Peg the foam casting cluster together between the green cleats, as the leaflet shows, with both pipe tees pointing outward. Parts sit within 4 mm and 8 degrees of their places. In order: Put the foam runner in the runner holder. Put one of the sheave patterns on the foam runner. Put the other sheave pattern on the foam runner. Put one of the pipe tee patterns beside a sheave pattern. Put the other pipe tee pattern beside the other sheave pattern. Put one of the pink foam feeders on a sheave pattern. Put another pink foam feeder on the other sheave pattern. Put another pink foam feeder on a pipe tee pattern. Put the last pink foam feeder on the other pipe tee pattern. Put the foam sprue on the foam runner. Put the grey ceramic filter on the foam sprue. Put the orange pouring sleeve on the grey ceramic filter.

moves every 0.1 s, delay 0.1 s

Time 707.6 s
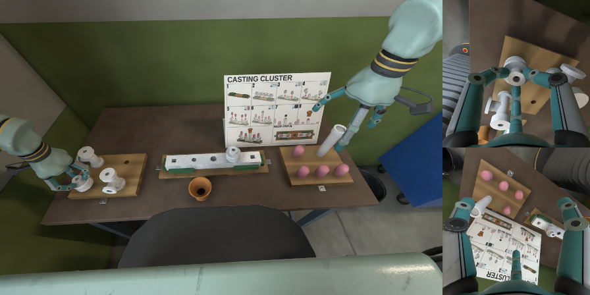C554 R580581329500600500400500496142t500418647i571541647m429541647e616495274 L375632318500600500423500564027t500522646i519489646m482489646e355557251 E497553

L517449514
L530452524
L543465534e512494548
L553478540e517498556
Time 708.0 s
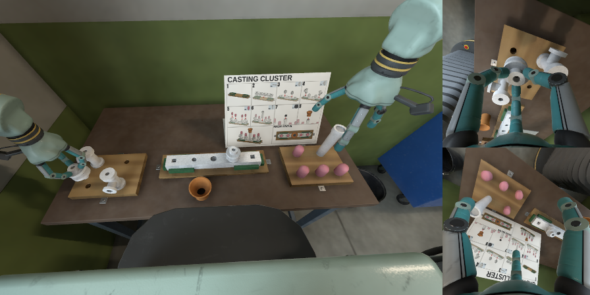C553 R580581329500600500400500496142t500418647i571541647m429541647e616495274 L382618324500600500423500564027t500522646i519489646m482489646e356555258 E497553

L560489539e522501561
L566495535e525503560
L571498528
L573499521
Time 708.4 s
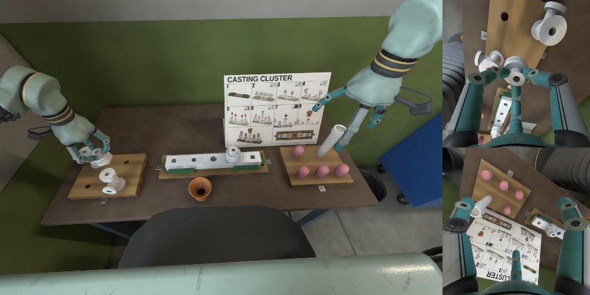C554 R580581329500600500400500496142t500418647i571541647m429541647e615495273 L402615335500600500423500564027t500522646i519489646m482489646e363555276 E497553

L575499515
L576499511
L577499508
L577500506
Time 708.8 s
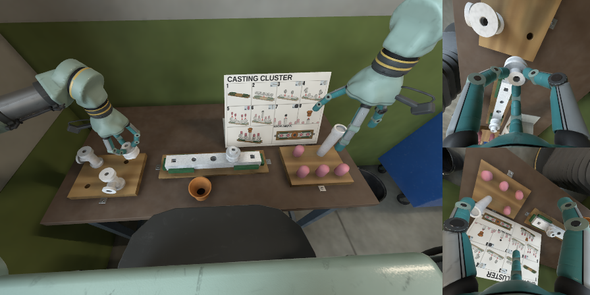C554 R580581329500600500400500496142t500418647i571541647m429541647e615495273 L425615340499600500423500564026t500522646i519489646m482490646e374557292 E497553

L577500504
L577500503
L577501501500500499500
L575503501
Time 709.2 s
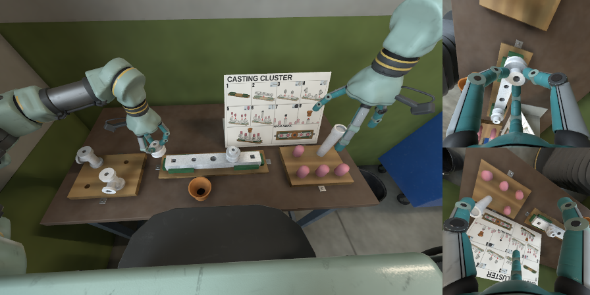C554 R580581329500600500400500496142t500418647i571541647m429541647e615495273 L449616341499600500423500564026t500521646i519489646m482490646e388559306 E497553

L571507501
L564511501
L546513500
L528512500
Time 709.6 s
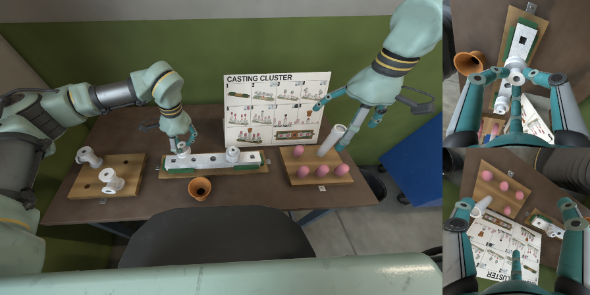C554 R580581329500600500400500496142t500418647i571541647m429541647e615495273 L467618341500600499423500564026t500521646i519489646m482490646e401562314 E497553

L513510499
L505507499
hold
L500501499
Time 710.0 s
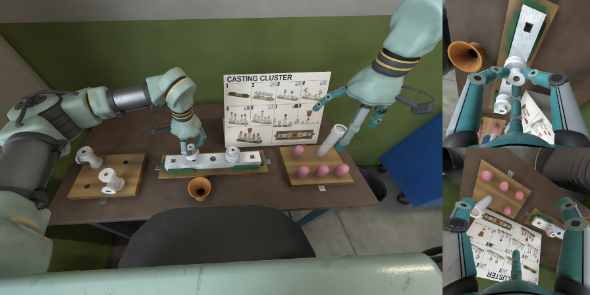C554 R580581329500600500400500496142t500418647i571541647m429541647e615495273 L473622341500600499423500564026t500521646i519489646m482490646e407565316 E497553

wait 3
L499499499
hold
hold
Lt500496498i495502498m503502499
hold
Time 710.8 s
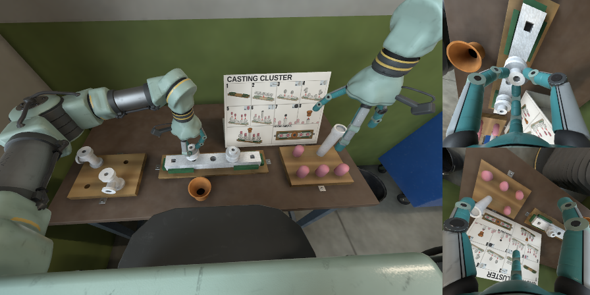C554 R580581329500600500400500496142t500418647i571541647m429541647e615495273 L473622342500600500423500564026t500521646i519489646m482490646e407565316 E497553

L498499499
hold
hold
hold
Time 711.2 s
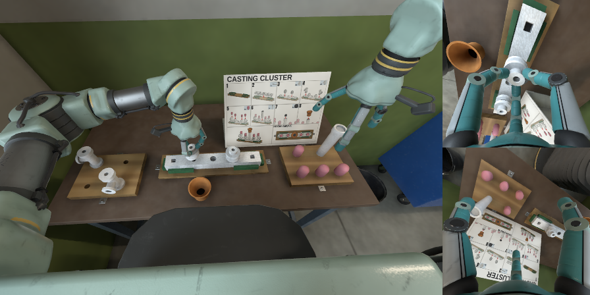C554 R580581329500600500400500496142t500418647i571541647m429541647e615495273 L473622342500600500423500564026t500521645i518489646m482489646e407565316 E497553

hold
L499500498
L499502499
L498504499t500497499m505502498
L498506500
L498507499
